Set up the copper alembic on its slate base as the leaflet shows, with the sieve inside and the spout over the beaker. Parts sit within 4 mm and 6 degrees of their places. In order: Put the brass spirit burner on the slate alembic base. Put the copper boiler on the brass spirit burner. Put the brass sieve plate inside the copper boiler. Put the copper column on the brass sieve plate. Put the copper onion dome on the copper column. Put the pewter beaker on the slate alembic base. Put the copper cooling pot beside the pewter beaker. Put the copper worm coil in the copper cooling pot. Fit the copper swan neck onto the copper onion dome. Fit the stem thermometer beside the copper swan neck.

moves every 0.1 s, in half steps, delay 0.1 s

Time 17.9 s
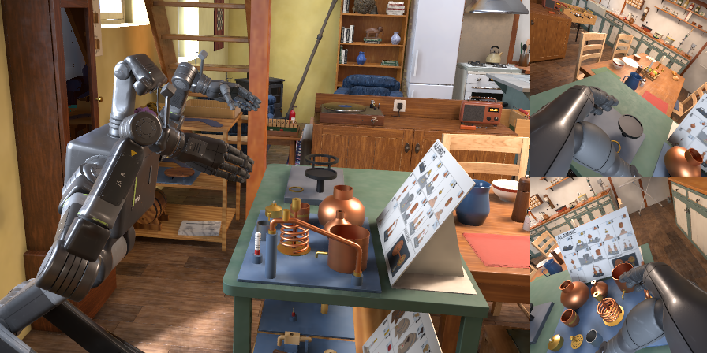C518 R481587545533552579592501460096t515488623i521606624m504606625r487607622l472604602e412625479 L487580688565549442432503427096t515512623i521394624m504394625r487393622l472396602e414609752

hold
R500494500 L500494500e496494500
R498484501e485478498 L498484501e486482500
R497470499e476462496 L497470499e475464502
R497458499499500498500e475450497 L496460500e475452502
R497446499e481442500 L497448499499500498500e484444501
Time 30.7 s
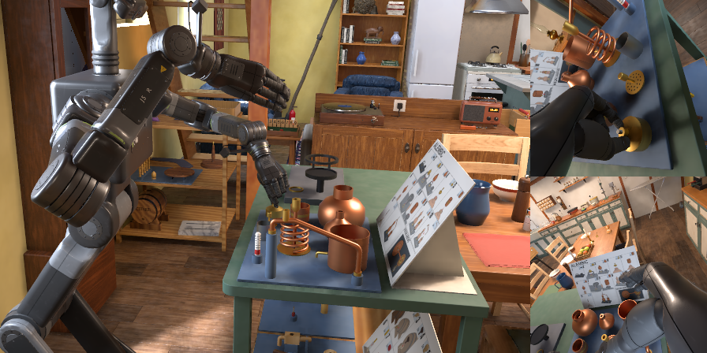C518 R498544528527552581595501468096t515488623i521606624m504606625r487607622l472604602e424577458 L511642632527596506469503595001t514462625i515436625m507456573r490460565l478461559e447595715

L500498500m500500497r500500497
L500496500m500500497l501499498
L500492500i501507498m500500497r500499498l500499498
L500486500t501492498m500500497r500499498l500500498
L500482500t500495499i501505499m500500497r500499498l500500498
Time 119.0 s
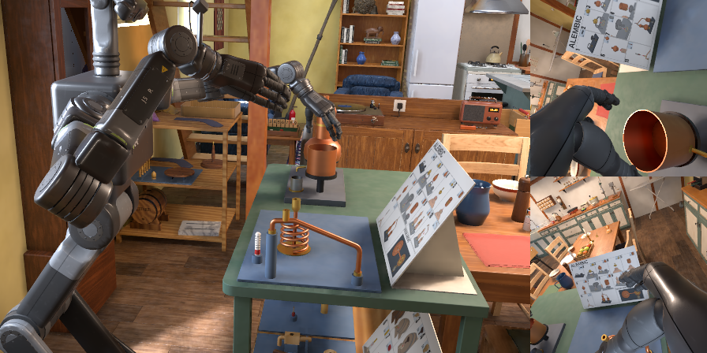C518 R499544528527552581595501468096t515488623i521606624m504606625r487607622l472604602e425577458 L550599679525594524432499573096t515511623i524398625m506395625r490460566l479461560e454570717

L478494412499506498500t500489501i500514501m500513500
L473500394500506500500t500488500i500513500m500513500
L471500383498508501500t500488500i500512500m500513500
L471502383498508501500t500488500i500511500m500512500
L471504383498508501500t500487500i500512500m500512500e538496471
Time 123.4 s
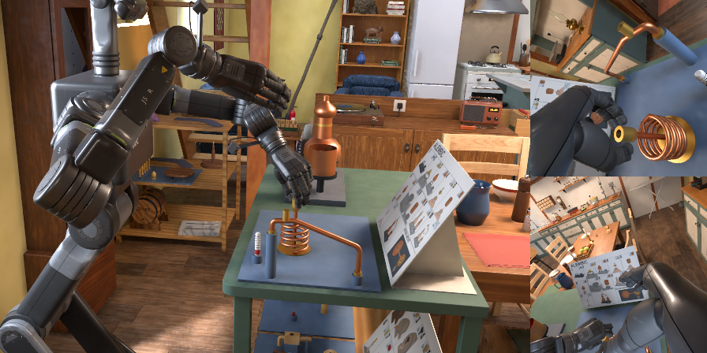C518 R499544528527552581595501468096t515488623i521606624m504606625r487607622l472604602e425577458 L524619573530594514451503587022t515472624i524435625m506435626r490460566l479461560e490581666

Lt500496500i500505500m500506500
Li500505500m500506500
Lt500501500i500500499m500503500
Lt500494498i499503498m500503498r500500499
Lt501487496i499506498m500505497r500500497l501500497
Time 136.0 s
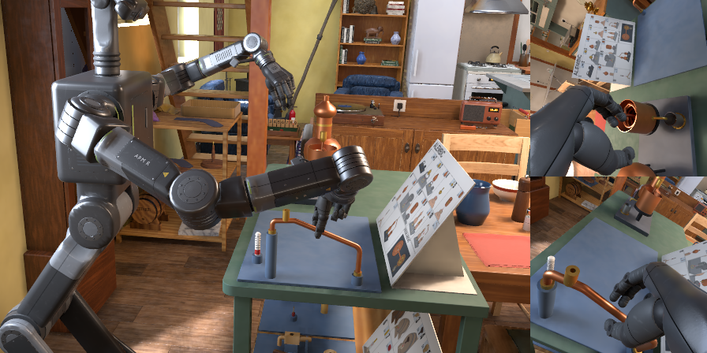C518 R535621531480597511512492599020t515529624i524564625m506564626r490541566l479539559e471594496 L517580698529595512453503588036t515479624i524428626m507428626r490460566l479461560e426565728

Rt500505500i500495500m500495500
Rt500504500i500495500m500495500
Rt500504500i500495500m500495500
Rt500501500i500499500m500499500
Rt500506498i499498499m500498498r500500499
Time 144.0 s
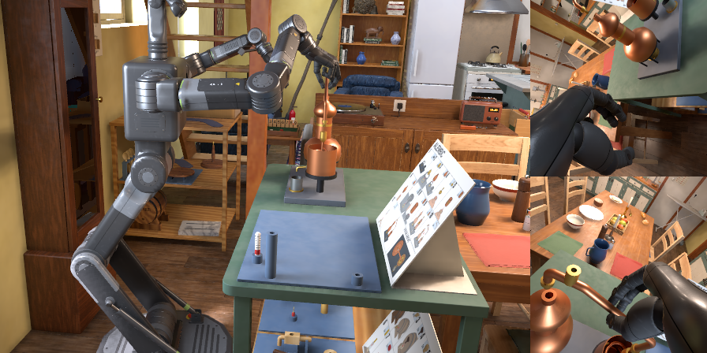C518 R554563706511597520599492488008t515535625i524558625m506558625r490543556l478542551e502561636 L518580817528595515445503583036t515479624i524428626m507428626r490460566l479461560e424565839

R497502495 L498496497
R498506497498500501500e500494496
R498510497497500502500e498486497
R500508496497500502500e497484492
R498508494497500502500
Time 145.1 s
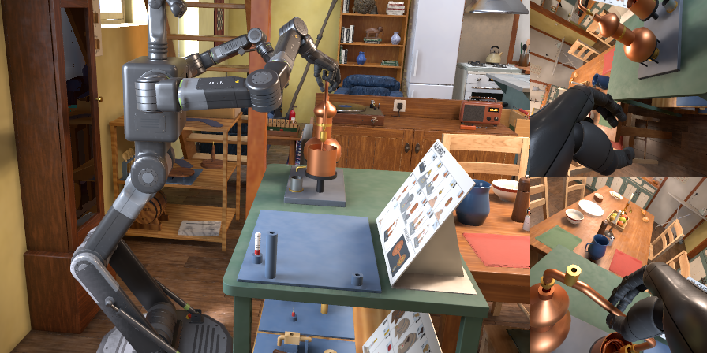C518 R554566705509598517599493488008t515535625i524558625m506558625r490543556l478542551e501560634 L518580817528595515445503583036t515479624i524428626m507428626r490460566l479461560e424565839

R499506498
R497506499
R497506499
R498508497
hold
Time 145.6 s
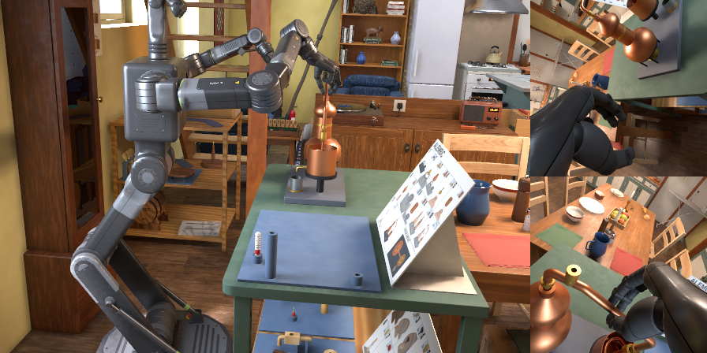C518 R554569705508598517599494488008t515535625i524558625m506558625r490543556l478542551e501561634 L518580817528595515445503583036t515479624i524428626m507428626r490460566l479461560e424565839

hold
hold
R496502498
R494508499501500497500
R496512498
R498510497t501512496i500496499
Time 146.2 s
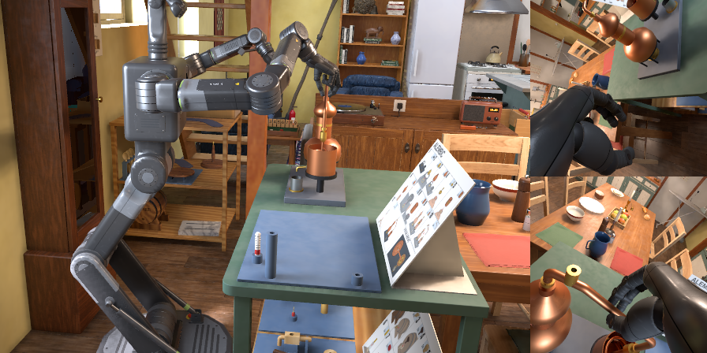C518 R554571705509598517599493488008t515535625i524558625m506558625r490543556l478542551e501563634 L518580817528595515445503583036t515479624i524428626m507428626r490460566l479461560e424565839

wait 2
Rt501508497i499496499m499495498
R499498498t500503499i499499499m500498499
Rt500499500i500501500m500501500
Rt500499500i500502500
R496494498t500498500i500502500m500502500
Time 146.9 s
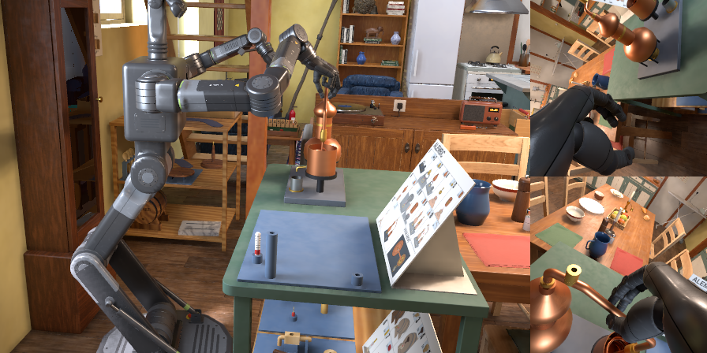C518 R554572705509598517599493488010t515534624i524559625m506559626r490543556l478542551e501563634 L518580817528595515445503583036t515479624i524428626m507428626r490460566l479461560e424565839

R496488498t500498500i500503500m500503500
R497466499t500495500i500506500m500506500r500499501l500499501
R498444497t500493500i500507500m500507500r500499504l501498503e496450505
R494426487498498501500l501498505e492432498
R488426470t500497500r500499507e490440488
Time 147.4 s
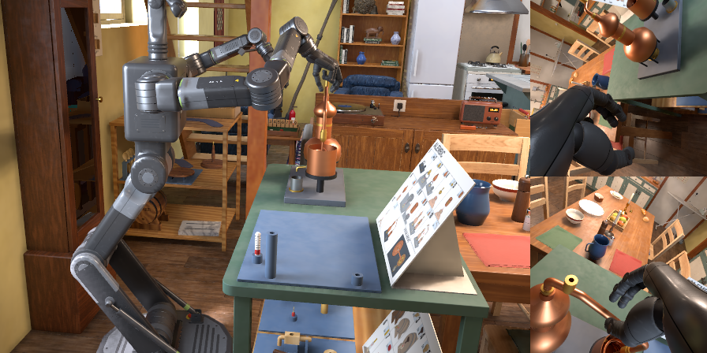C518 R554562705508598516599493489025t515527624i524567625m506566625r490542559l479540554e501555634 L518580817528595515445503583036t515479624i524428626m507428626r490460566l479461560e424565839

R478456438496496500500
R468496409493496500500r500499505l500500502
R463522393490494499500r500500502
R462526392491492501500r500500502l500500502
R461528394491492501500
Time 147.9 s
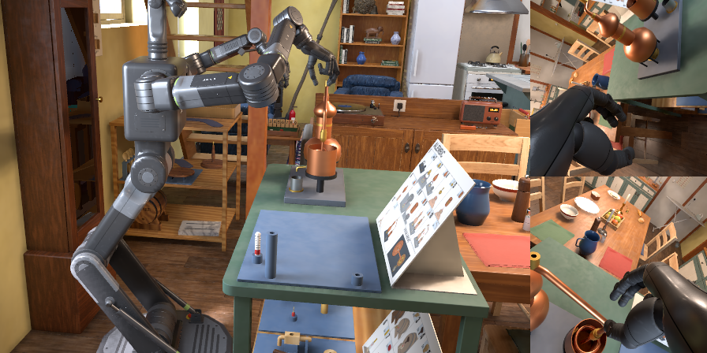C518 R547560684508599511600493493026t515526624i524568625m506567625r490541565l478539557e496556616 L518580817528595515445503583036t515479624i524428626m507428626r490460566l479461560e424565839

R462528396491494501500l500500502e459522410
R461528397490494499500
R461528394491494501500l501500501
R462530396491492501500
R464532395491492501500
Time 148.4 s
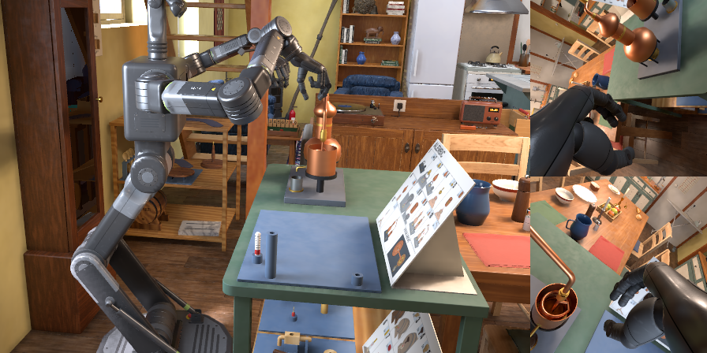C518 R538568658508600504600492500026t515526624i524568625m506567625r490541566l479539559e483563593 L518580817528595515445503583036t515479624i524428626m507428626r490460566l479461560e424565839

R462532396491494501500
R462534396491494501500
R463534398491494501500
R464536395490494499500
R464536395490492499500
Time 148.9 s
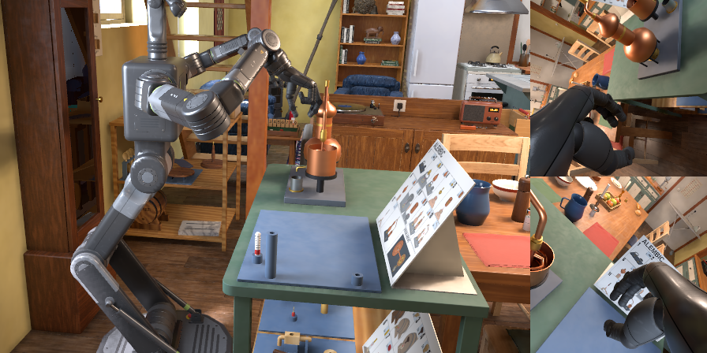C518 R528577632508600496599492506026t515526624i524568625m506567625r490541566l479539559e461569575 L518580817528595515445503583036t515479624i524428626m507428626r490460566l479461560e424565839

R463536398491492501500
R465536399491494501500
R465538399491494501500
R466540401490494499500
R466542401490494499500
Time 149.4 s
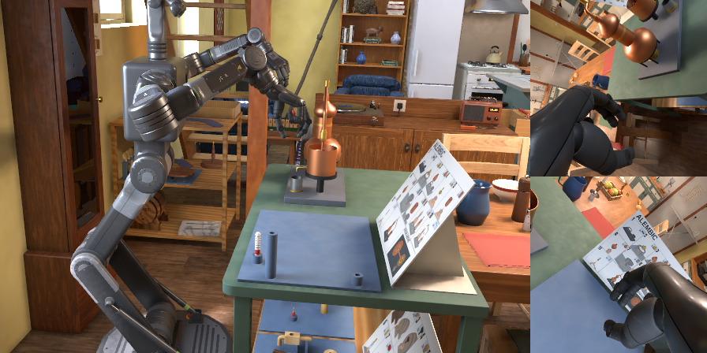C518 R519587606509599488599493513026t515526624i524568625m506567625r490541566l479539559e431566565 L518580817528595515445503583036t515479624i524428626m507428626r490460566l479461560e424565839

R466544401491494501500
R467546400491494501500
R467548403490494499500e415468509
R467552403490494499500
R468554404493492500500
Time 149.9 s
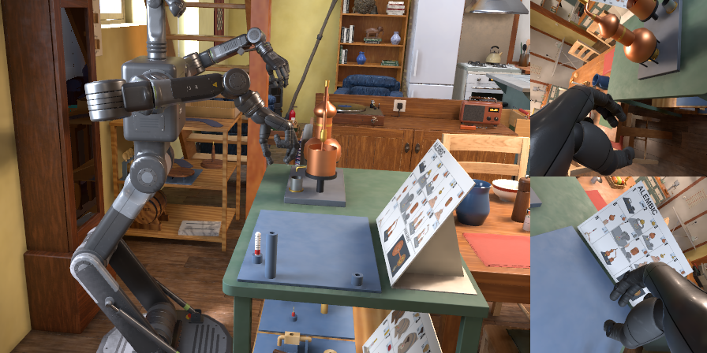C518 R510599581510598481598494519026t515526624i524568625m506567625r490541566l479539559e407557565 L518580817528595515445503583036t515479624i524428626m507428626r490460566l479461560e424565839

R469558406491492501500
R472562411490494499500
R472568416490494499500
R475574423491494501500
R478578436491494501500
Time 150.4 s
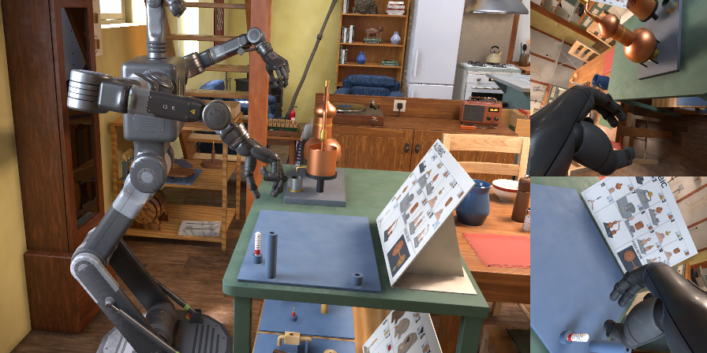C518 R503615558511596474597496525026t515526624i524568625m506567625r490541566l479539559e399553568 L517580817528595515445503583036t515479624i524428626m507428626r490460566l479461560e424565839

R487572456493494500500
R492558477494496499500
R499532491
R502512499
hold
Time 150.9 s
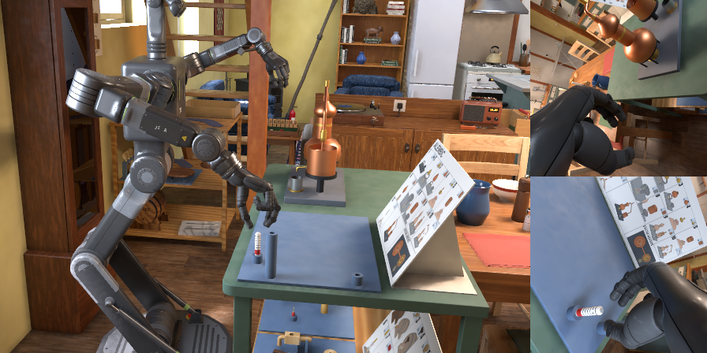C518 R501627552512595471596496528026t515526624i524568625m506567625r490541566l479539559e401554567 L518580817528595515445503583036t515479624i524428626m507428626r490460566l479461560e424565839

hold
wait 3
R505500504
hold
hold
hold
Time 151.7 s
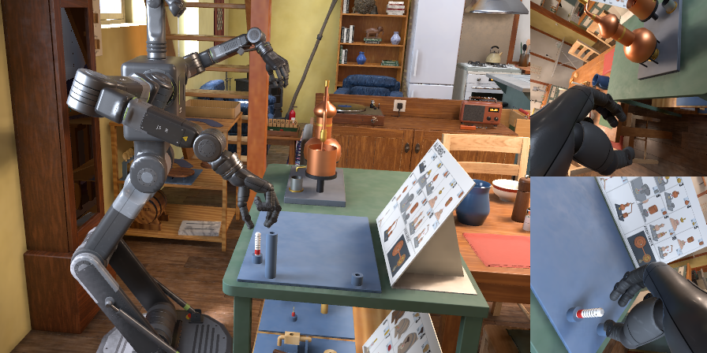C518 R501627552512595471596496528026t515526624i524568625m506567625r490541566l479539559e401554567 L518580817528595515445503583036t515479624i524428626m507428626r490460566l479461560e424565839

R501510502
R499522503
R499534503498500501500e508508497
R501536502e510512496
R501532502
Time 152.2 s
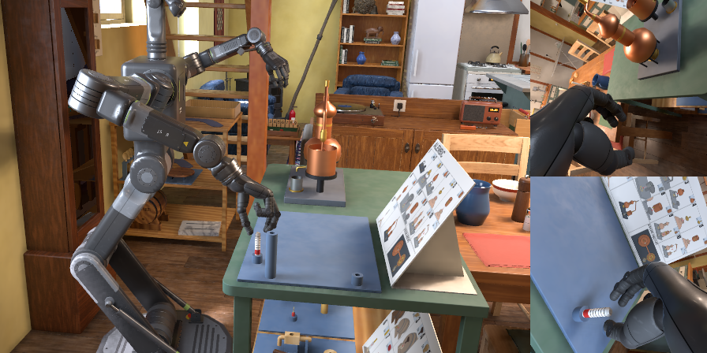C518 R501633553512595470596497528026t515526624i524568625m506567625r490541566l479539559e403556567 L518580817528595515445503583036t515479624i524428626m507428626r490460566l479461560e424565839

R501522502
R500512500
hold
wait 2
Rt500505500i500495500m500495500
hold
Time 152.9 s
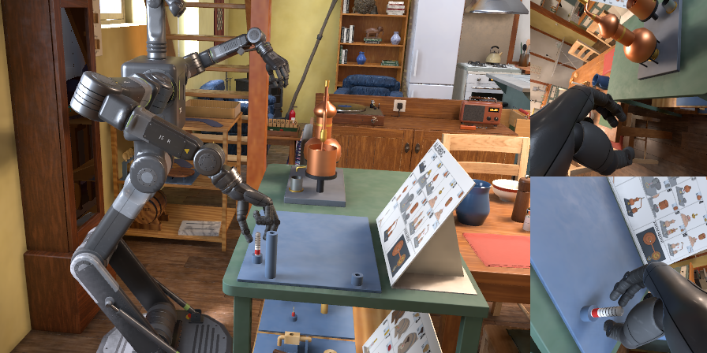C518 R500636553512595470596497528025t515527624i524567625m506566626r490541566l479539559e404556566 L518580817528595515445503583036t515479624i524428626m507428626r490460566l479461560e424565839

Rt500505500m500494500
Rt500504500i500495500m500494500
Rt500504500i500495500m500494500
Rt500504500i500495500m500494500
Rt500505500i499495500m500494500
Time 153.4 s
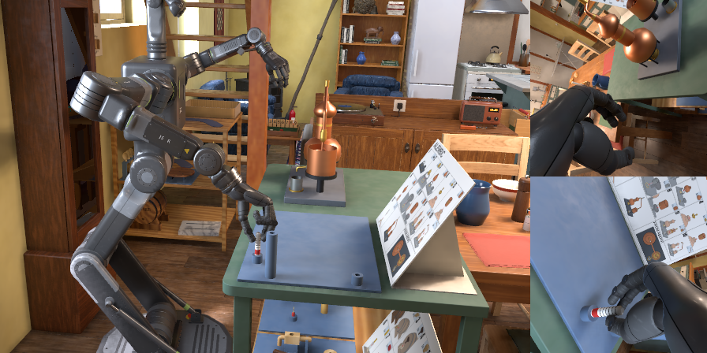C518 R500636553512595470596497528009t515534625i524559625m506557626r490541566l479539559e404556566 L518580817528595515445503583036t515479624i524428626m507428626r490460566l479461560e424565839

Rt500505500i499495500m500494500
Rt500502499i500499499m500498499
Rt500506498i500498499m500498498r500500499
Rt501511496i499497498m499496497r500500497l500500498
Rt501513496i499495498m499495497
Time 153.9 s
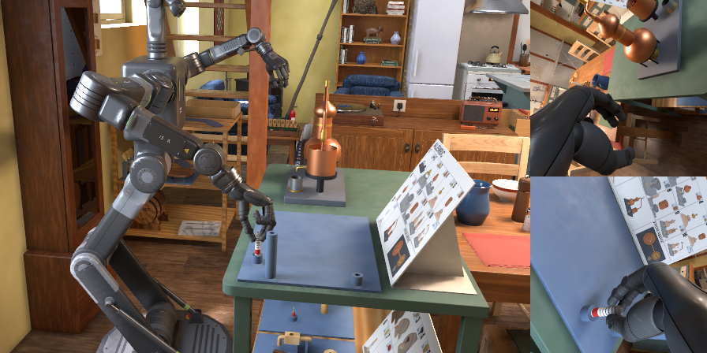C518 R500636553512595470596497528005t515536624i524557625m506554625r490541565l479539559e404556566 L518580817528595515445503583036t515479624i524428626m507428626r490460566l479461560e424565839

R503496501r500500497l501500497
R503492501i499493498m500495498r500500497
R503484501i498493498l501501498
R501472502500498500500i498492498r500500497l500500498
R502456506
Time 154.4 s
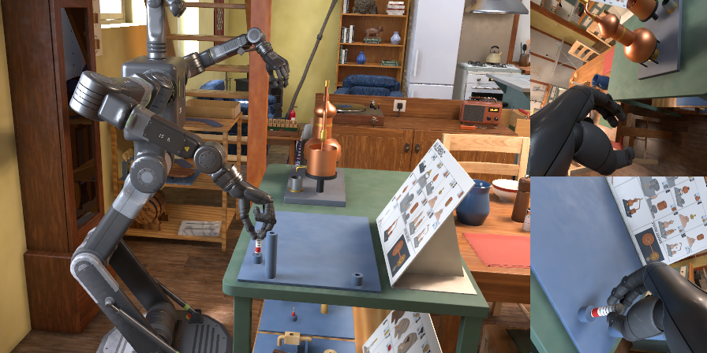C518 R501633553512595470596497529003t516537624i524558626m506552625r490540561l479540555e403556567 L518580817528595515445503583036t515479624i524428626m507428626r490460566l479461560e424565839

R506440513500496500500i498492497r500500497l500500498
R509428525500494500500
R513418535500492500500m500497499r500501497l500501498
R518412550500490500500
R522412564501488502500
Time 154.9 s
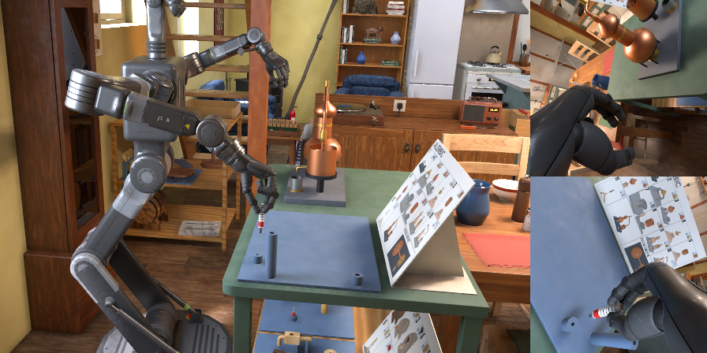C518 R503615560514594470594497534003t515537624i524558626m506552625r490541557l478540552e399554568 L517580817528595515445503583036t515479624i524428626m507428626r490460566l479461560e424565839

R525416577501486502500r500501499l500501499
R529422583500486500500
R531426589500486500500
R532432591500488500500m500498498r500501499l500501499e549524488
R532436596500488500500
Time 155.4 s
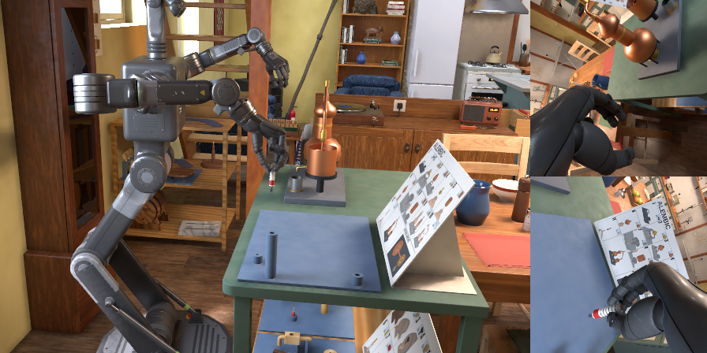C518 R509596581517595472589497545002t515537624i524558626m506552625r490542557l478542551e406556566 L518580817528595515445503583036t515479624i524428626m507428626r490460566l479461560e424565839

R533438597500486500500
R534440599501486502500
R533444600501486502500
R533446600500488500500
R534446602500488500500
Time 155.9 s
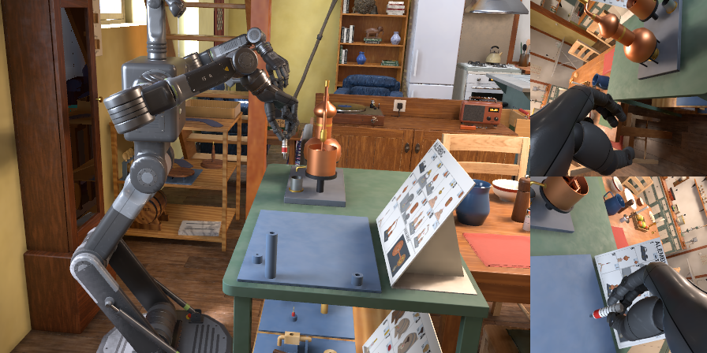C518 R518581606520595474584497555003t515537624i524558626m506552624r490543556l478542551e429565564 L518580817528595515445503583036t515479624i524428626m507428626r490460566l479461560e424565839

R534450602500486500500e631526528
R534452602500486500500e627508540
R535452603500486500500
R533452605500488500500i498491497m500498500
R533454605500488500500
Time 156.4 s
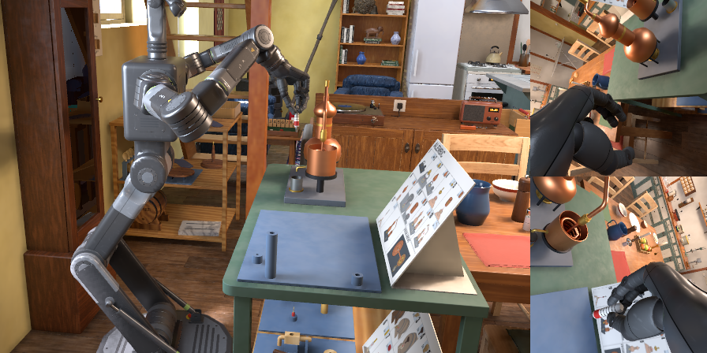C518 R526569632522595477577497564003t515537624i524558626m506552625r490543556l478542551e462567575 L518580817528595515445503583036t515479624i524428626m507428626r490460566l479461560e424565839

R533454605502486499500
R533458605502486499500
R532458603500486500500
R531458606499488498500
R531458606499488498500
